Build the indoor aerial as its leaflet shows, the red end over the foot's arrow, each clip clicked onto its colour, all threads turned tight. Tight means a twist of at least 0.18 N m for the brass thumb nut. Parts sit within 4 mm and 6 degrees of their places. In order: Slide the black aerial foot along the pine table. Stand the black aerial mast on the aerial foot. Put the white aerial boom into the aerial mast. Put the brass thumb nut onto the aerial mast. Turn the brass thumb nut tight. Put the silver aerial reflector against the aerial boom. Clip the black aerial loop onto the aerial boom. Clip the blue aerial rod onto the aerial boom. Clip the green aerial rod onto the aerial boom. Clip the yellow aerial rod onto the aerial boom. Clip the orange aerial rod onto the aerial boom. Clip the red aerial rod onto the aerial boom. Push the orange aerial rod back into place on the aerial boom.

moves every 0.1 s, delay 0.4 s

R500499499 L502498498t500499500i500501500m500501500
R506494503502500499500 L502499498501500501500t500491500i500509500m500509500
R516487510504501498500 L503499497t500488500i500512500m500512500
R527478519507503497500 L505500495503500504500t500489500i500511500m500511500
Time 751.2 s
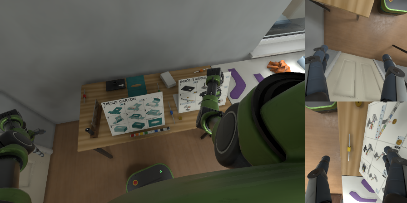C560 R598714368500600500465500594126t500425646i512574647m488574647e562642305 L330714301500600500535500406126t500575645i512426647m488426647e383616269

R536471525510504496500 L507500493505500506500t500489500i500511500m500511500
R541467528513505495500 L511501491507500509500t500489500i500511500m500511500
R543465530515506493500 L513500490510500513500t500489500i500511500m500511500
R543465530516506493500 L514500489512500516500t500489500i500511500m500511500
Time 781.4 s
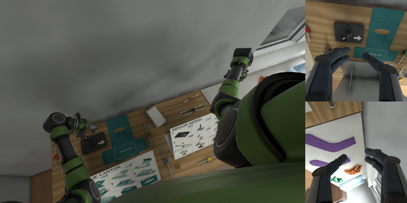C560 R634685395521591537477468592042t500470645i512529647m488529647e576631316 L405703312497600499593503536031t500524646i512477646m488477646e435654233

L551482460512508504500
L549492449510509503500
L546498443507509502500
L544502441505510502500
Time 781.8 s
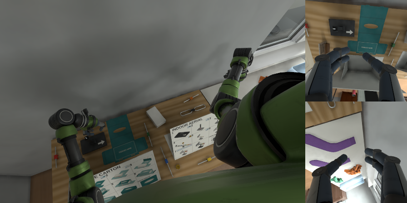C560 R634685395521591537477468592042t500470645i512529647m488529647e576631315 L422688310495600502594504533031t500524646i512477646m488477646e440655226

L542504441503512502500
L541504440502515502500
L540505440500518502500
L538507440499521501500
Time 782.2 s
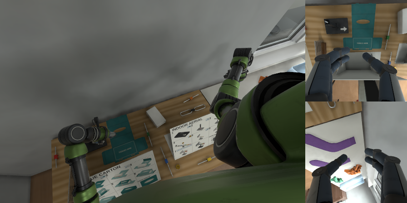C560 R634685396520591537477468592042t500470645i512529647m488529647e576631316 L438683296492599514597505524031t500524646i512477646m488477646e446653204

L534510442498523501500
L529512446497524502500
L525514450497525502500
L521516455497525502500
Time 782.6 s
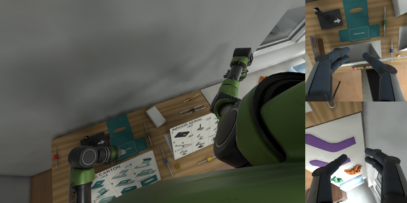C560 R634685396520591537477468592042t500470645i512529647m488529647e576631316 L450684279491598518599507512031t500524646i512477646m488477646e444646180

L518518459497525502500
L515519462497524502500
L513519465497525502500
L511520467498525502500
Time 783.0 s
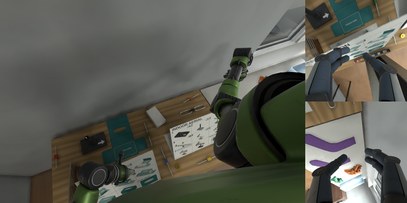C560 R634684396520591537477468592042t500470645i512529647m488529647e576630317 L463688259494598518598510482031t500524646i512477646m488477646e428637169

L510522469498525503500
L509524470499525503500
L509527472499524503500
L508529473499524503500
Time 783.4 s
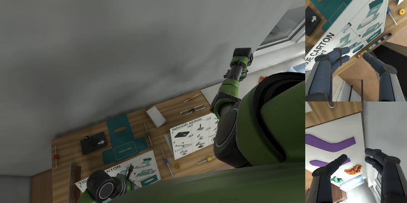C560 R634685396521591537477468592042t500470645i512529647m488529647e576630316 L468694246496599517589511455031t500524646i512477646m488477646e411634171

L507532475500524503500
L506537475500525503500
L504543476500524504500
L502552478499522506500
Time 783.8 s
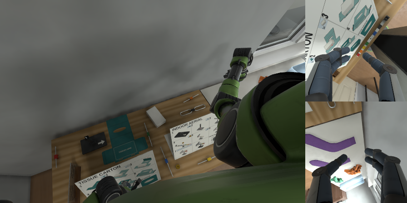C560 R634685396521591537477468592042t500470645i512529647m488529647e576630316 L472702237497599516572514432031t500524646i512477646m488477646e398634182

L500560480499518506500
L500567485499511505500
L501568491
L501562496
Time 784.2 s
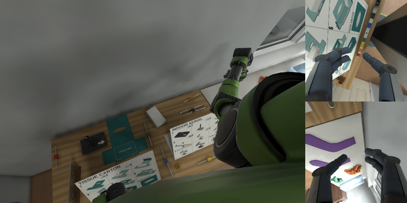C560 R634685396521591537477468592042t500470645i512529647m488529647e576630316 L474712230498599517552516416031t500524646i512477646m488477646e391637197

L500551499
L499534500
L498518500
L499507500
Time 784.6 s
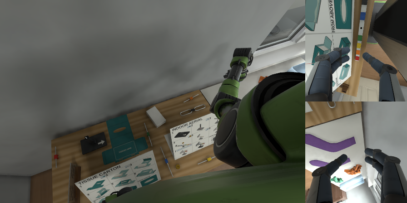C560 R634685396521591537477468592042t500470645i512529647m488529647e576631316 L474732224494598517535518408031t500524646i512477646m488477646e395642209

hold
hold
hold
L500508500499501500500
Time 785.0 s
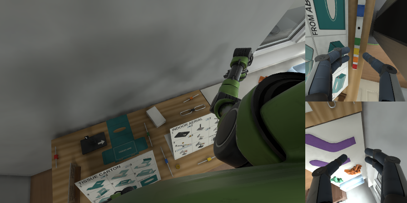C560 R634685396520591537477468592042t500470645i512529647m488529647e576631316 L474749224494598517534518408031t500524646i512477646m488477646e401645210

L500517502498501499500
L500526503497501499500
L500529503497501499500t500497499i500503500m500503500
L500527502t500494498i500503499m500503499
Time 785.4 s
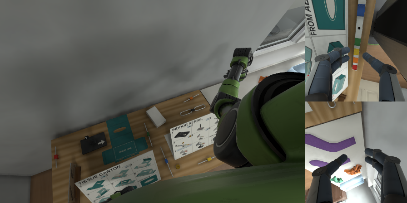C560 R634685396520591537477468592042t500470645i512529647m488529647e576630316 L474749224494598517534518408031t500524646i512477646m488477646e401645210

L499521502t500497500i500502500m500503500
L499513501t500495499i500504499m500504499
L499506500t500488496i500510498m500510498
Lt500501501i500500501m500500501
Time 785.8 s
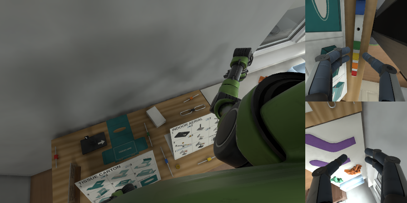C560 R634685396520591537477468592042t500470645i512529647m488529647e576630316 L474757225495599513533514407028t500523645i512478646m488478646e406647208

Lt500503501m500501501
Lt500497499i500503499m500502499
Lt500486494i500511496m500510496
Lt500480491i500516494m500515494
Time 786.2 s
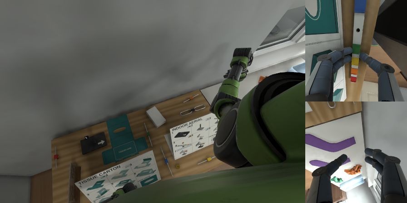C560 R634685396520591537477468592042t500470645i512529647m488529647e576630316 L474762226495599513533514407015t500515643i512483645m488484645e410649208

L500498499t500483493
L500492498
L500485497i500514495m500514495
L500483497
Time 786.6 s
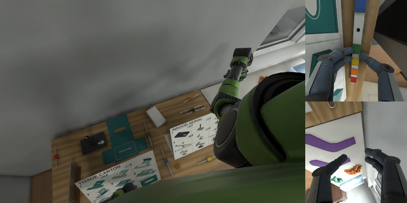C560 R634685396521591537477468592042t500470645i512529647m488529647e576631316 L474762226495599513533514407014t500515644i512484646m488484645e410649208

L501484498
L500489498
hold
hold
